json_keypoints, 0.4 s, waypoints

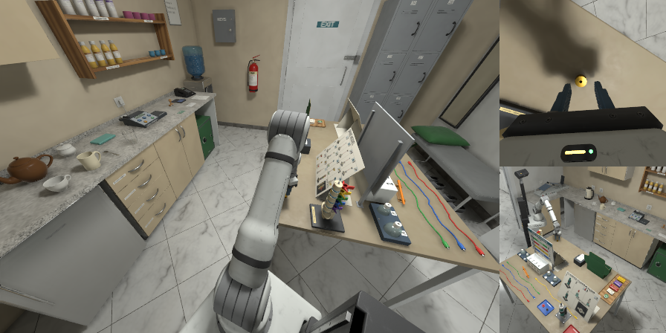R 207 -542 53, 0 0 -100, 83 -56 1, 42. Base. Head -52 39. Camera -24 83 743, 47 -61 -63, -79 -61 0
{"arm": {"points": [206.5, -541.9, 173.3, 181.4, -525.1, 53.2, 232.7, -559.8, 53.5]}, "base": [0.0, 0.0, 0.000], "head": [-0.910, 0.687]}

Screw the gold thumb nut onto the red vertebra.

{"arm": {"points": [204.5, -539.9, 134.4, 178.3, -523.8, 14.3, 230.1, -557.9, 14.5]}, "head": [-0.912, 0.687]}
